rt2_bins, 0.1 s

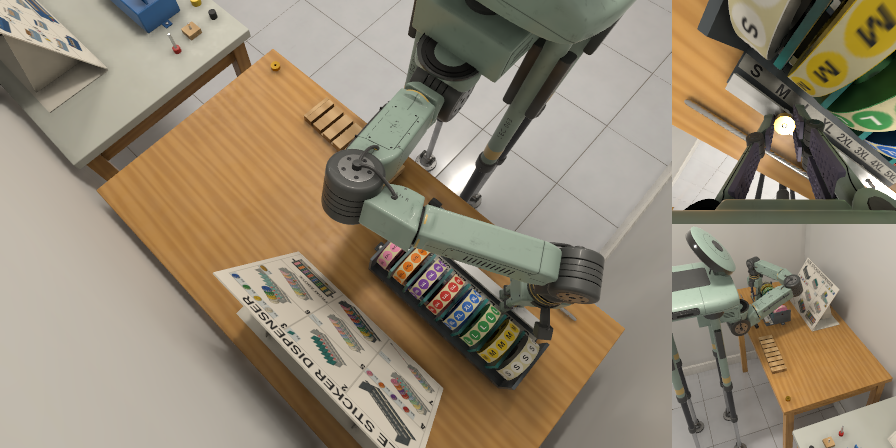R 433 399 48, -1 0 -100, 62 -79 0, 23. Base. Camera 768 251 904, -22 -26 -94, -70 72 -3

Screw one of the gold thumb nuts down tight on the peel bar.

0 128 128 128 126 126 92 255 128 128 128
